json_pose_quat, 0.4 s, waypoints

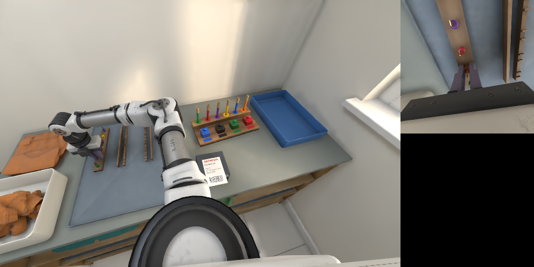R 634 432 851, 1 1 -100, 15 -99 0, 11. Base. Camera 246 -6 1462, 62 -5 -78, -7 -100 0
{"arm": {"position": [0.634, 0.432, 0.851], "rotation": [0.002, -0.997, -0.075, -0.005], "gripper": 0.011}, "base": [0.000, 0.000, 0.000]}

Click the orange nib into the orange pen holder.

{"arm": {"position": [0.638, 0.421, 0.905], "rotation": [0.003, -0.997, -0.075, -0.005], "gripper": 0.000}}
